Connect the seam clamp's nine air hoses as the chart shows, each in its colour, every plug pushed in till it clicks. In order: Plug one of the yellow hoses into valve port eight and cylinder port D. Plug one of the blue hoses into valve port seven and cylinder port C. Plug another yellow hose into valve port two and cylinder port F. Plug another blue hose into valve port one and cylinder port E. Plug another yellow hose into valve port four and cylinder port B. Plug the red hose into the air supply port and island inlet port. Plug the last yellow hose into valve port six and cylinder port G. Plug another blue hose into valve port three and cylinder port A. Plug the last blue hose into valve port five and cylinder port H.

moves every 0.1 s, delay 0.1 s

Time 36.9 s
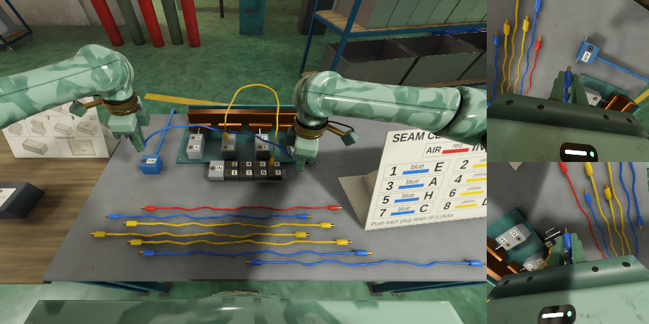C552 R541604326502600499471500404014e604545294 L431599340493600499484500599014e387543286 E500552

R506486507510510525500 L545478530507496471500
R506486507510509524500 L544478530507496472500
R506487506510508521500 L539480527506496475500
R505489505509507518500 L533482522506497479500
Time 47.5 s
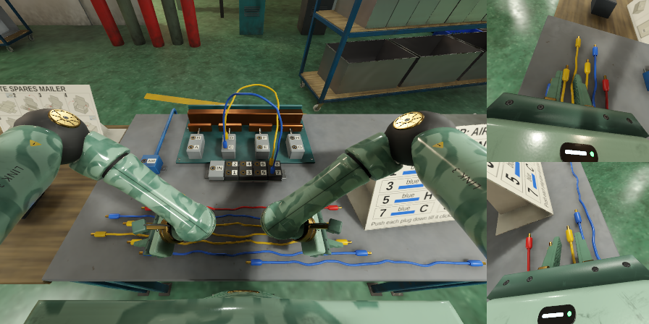C552 R568634285582557499499500400027e576556303 L429633285418557501502500600022e422555303 E500552

R513514500e514512493 L486514500
R508513500 L492511500500501500500
R504512500 L497508498
R502508500 L499505496
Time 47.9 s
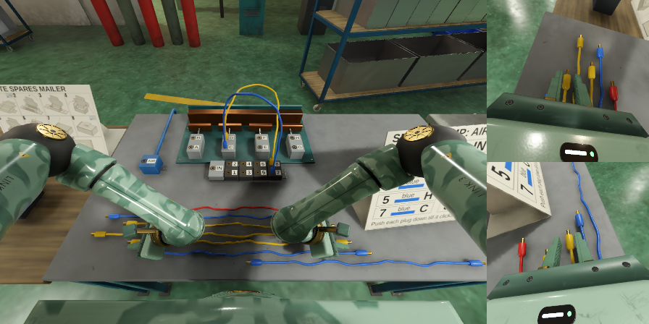C552 R573639285582557500500500400027e581561301 L423639285418557502503500600022e415559300 E500552

R501505500 L500504494
L500505495
R500501499501500501500 L500506498
L500504500
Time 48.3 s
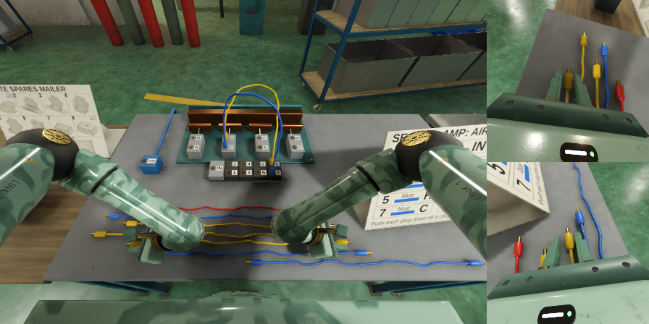C552 R574642286582557500500500400027e582563300 L422641283418557503503500600022e416562300 E500552

hold
hold
R500501499500500500473 L500501500500500499478
hold
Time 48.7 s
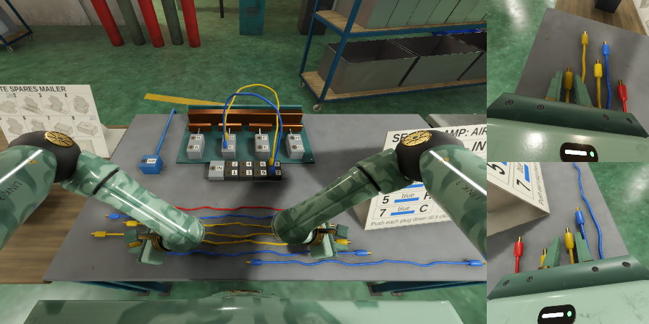C552 R574641286582557500500500400027e582563300 L422642283418557502503501600022e416562300 E500552

R500501501
hold
R500497502 L500496500
R499488502 L501488500
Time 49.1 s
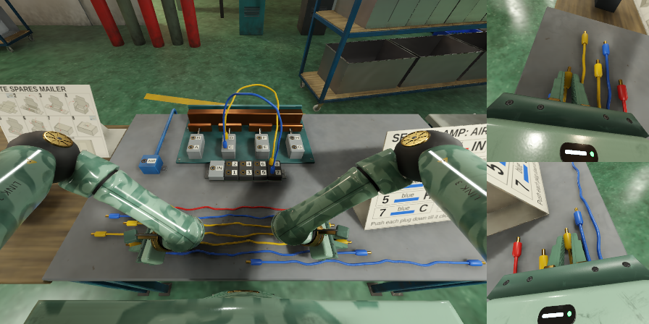C552 R574641285582557500500500400014e581563300 L422642284418557503503501600014e416562300 E500552

R497472500 L503473500
R495455499500500501500e498461510 L505457499e502464510
R493444505500501504500e508451507 L511448503500499496500e495455507
R491440516500504510500e524446499 L519446511500498489500e484451500
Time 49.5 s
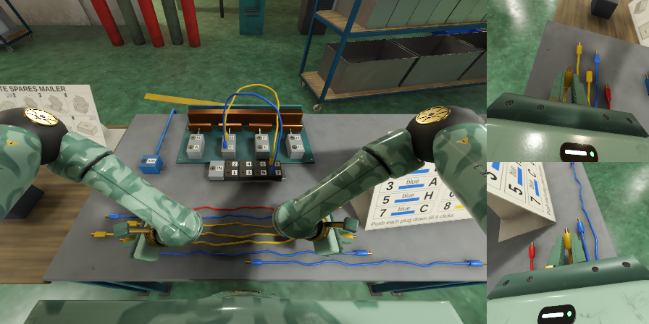C552 R572627286581559501500501400014e582553303 L424628284419559503504500600014e416553302 E500552

R489446528500506517500e540453488 L527454518500496482500e473460492
R487457537501508523500e551472478 L532468524500495476500
R487466543502509526500e550488474 L534480527501495473500
R488471546504509528500 L535487528502495472500
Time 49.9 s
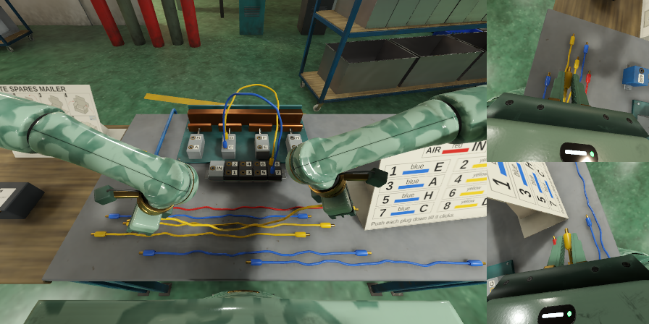C552 R568608296565576495492500400014e597535298 L434612290436577499498500600014e405537299 E500552

R488474546505509528500 L535489529502495472500
R488474547506509528500 L535489530503495471500
R487473547507509528500 L535488530503495471500
R487471547508509528500 L534488529504495471500
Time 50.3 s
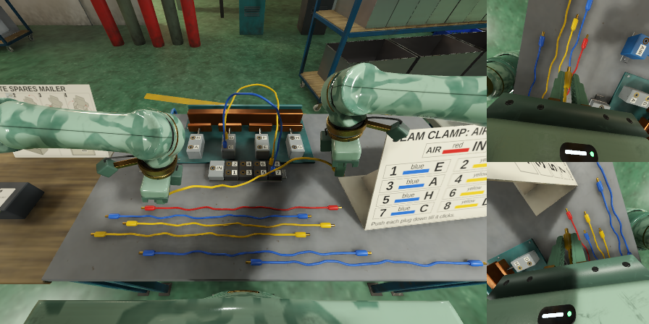C552 R561596318523597494476500403014e611535289 L451607304477597497490501599014e394541293 E500552

R487471548509509528500 L535487530505495471500
R487470549510509527500 L536486530505495471500
R487470549512509527500 L536486530506495472500
R488470548512510526500 L535485530506495472500
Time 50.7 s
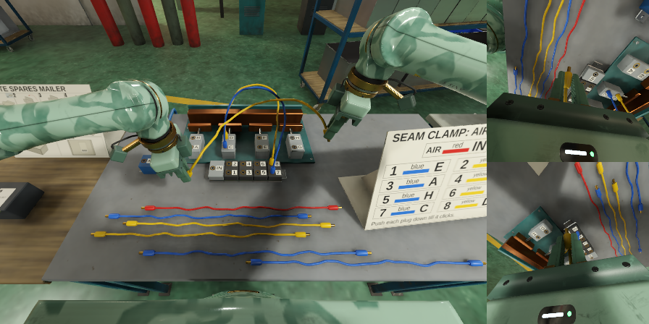C552 R556583338484599506463499407014e615538285 L467601316518598502482501598014e390548288 E500552

R490471545512509524500 L532485528506495474500
R491474539511507521500 L527487524506495477500
R493481529509506516500 L520490518505497483500
R496488519506504510500 L512493512504498489500
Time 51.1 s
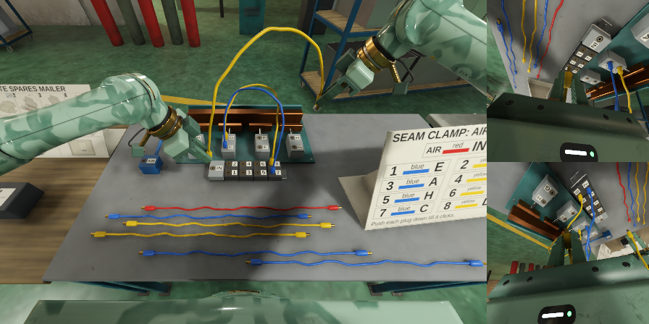C552 R551572356455586524453499412014e615542285 L480596327549586512476501597014e389556286 E500552

R498493510504502505500 L506496507502498494500
R499496504 L502498503501499497500
R499499500501501501500
hold
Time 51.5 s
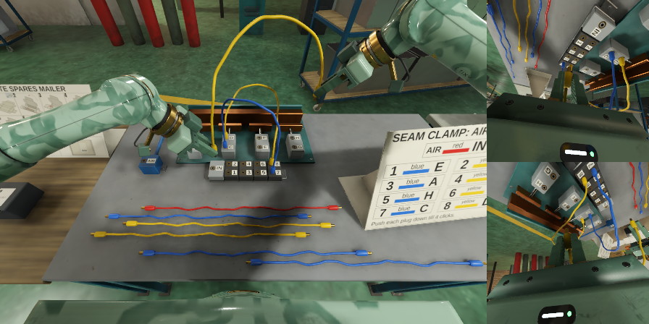C552 R550570360450582529450500413014e615544285 L482595330556582515474500597014e389558285 E500552

hold
hold
R498508501 L499505506
R495519503 L498511515
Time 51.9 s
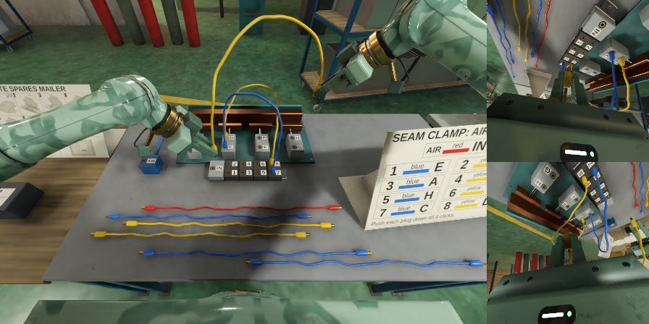C552 R550570360450582530450500414014e615544285 L482595330556582515474500597014e389558285 E500552

R490534505499500500500 L496519526
R487545507 L495526533
R485551508 L499532534
R484550509 L505535530
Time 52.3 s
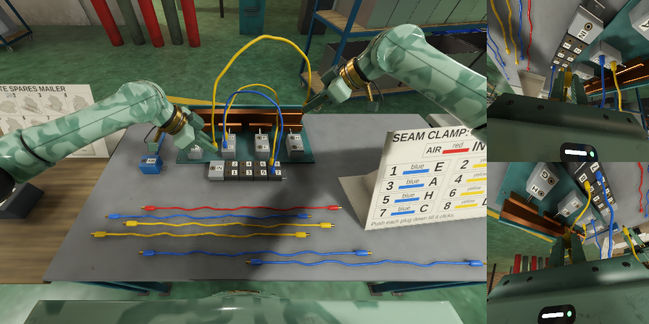C552 R546586363450582528450499413014e612550287 L481604342556582514475501597014e393562287 E500552

R480546511 L513534520
R474542514 L517531511
R467536518 L516526505
R462528520 L512522502
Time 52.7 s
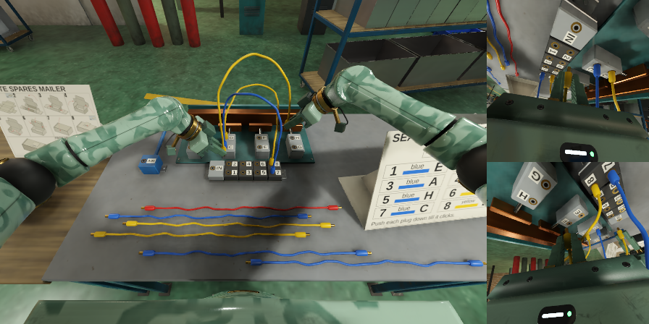C552 R536606368450582528450499413014e603560291 L486619350556582514475500597014e403570290 E500552

R462522519 L506515501
R467518517 L502509500
R474514514
R481512511 L500501499
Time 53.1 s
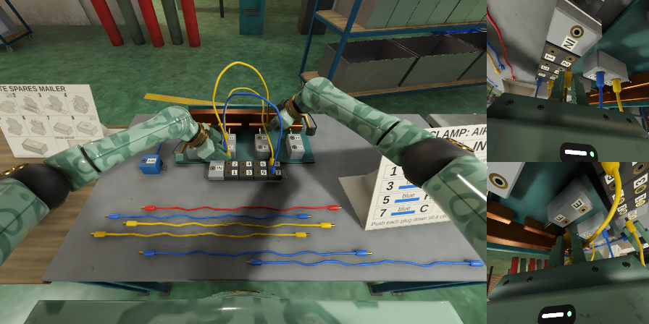C552 R521616376450582528450499413014e586565298 L489624350556582515475500597014e407573290 E500552

R489510506
R496507502
R500504500
hold
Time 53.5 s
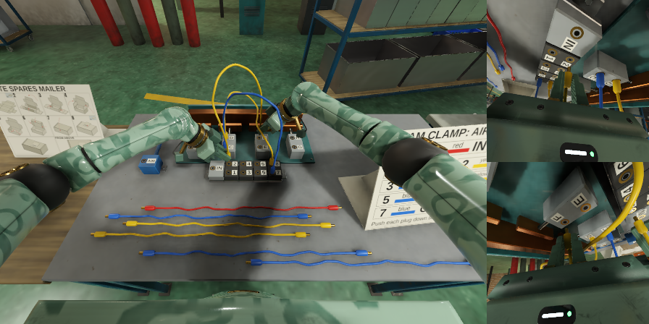C552 R517620379450582529450500413014e578567299 L489625350556582515475500597014e407574290 E500552

R500499499
hold
hold
hold
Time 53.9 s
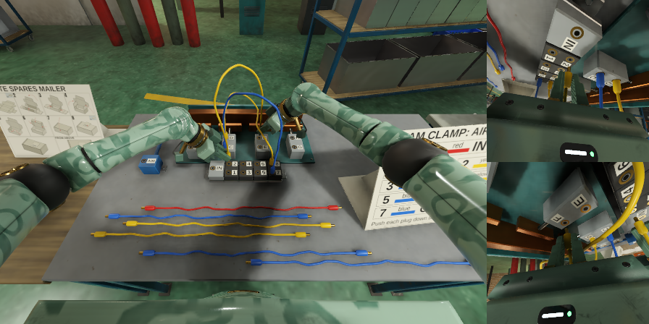C552 R517620379450582529450500413014e578567299 L489625350556582515475500597014e407574290 E500552

hold
R500501500 L500501499
R499503501 L500503499
R499504501 L501505499
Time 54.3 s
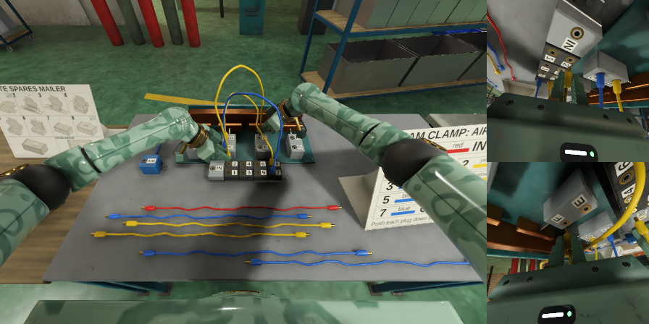C552 R517620379450582529450500413014e578567299 L489625350556582515475500597014e407574290 E500552

R500504500 L501505500
R500504500 L500505500
R500504500 L499505499
R500505499 L499505499
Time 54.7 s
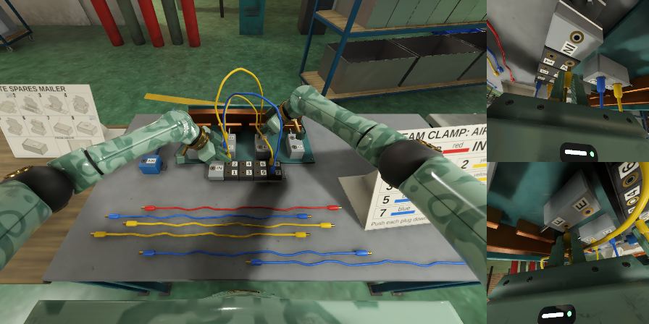C552 R517622379450582529450500413014e577568299 L489628350556582515475500597014e408575290 E500552

R500505499 L500505500
R500505500 L500505500
R500505500 L500505500
R500506499 L500506499
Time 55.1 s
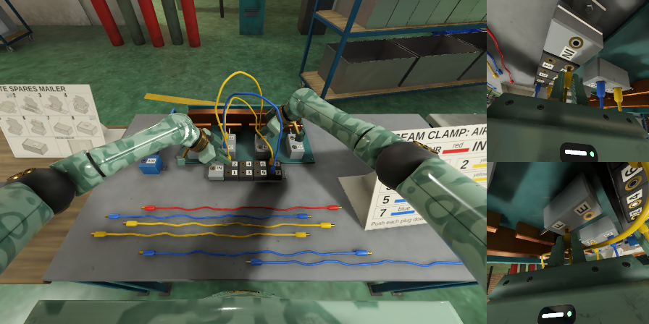C552 R517624379450582529450500413014e576569299 L489630350556582515475500597014e408576290 E500552

R501507499 L500508499
R501509499499500499500 L500509500
R501510499 L500509500499500501500
R501509499 L500509500
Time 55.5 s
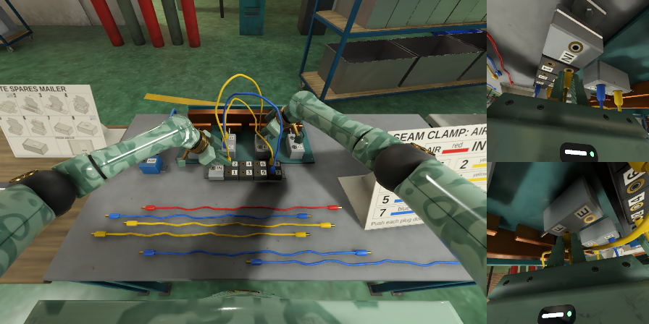C552 R517626380450581529450500414014e575570299 L489631350556581515475500597014e409577290 E500552

R501512499 L500511500
R501514499 L500513500
R501515499 L499515500
R501516499 L499514500
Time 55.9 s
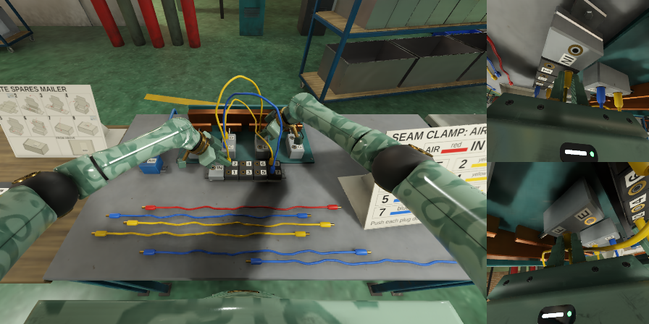C552 R517627380449581530450500414014e575570299 L489633351557581516474499597014e409578290 E500552

R501501501499500499500 L500501501500500501500
hold
R501501500
hold
